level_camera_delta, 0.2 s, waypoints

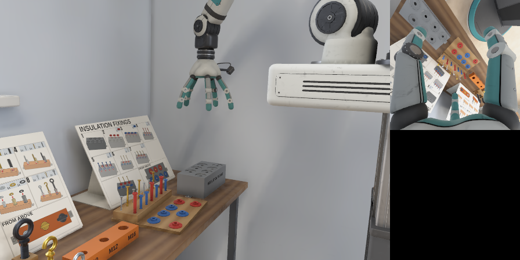R 34 85 1106, 0 100 0, -48 0 -88, 158, tips 0 -90 147, 85 -28 147, 53 73 147, -53 73 147, -85 -28 147. Base. Camera 432, 0 15 99, 100 -3 0

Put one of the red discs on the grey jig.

R500500500500500500500 B505485544
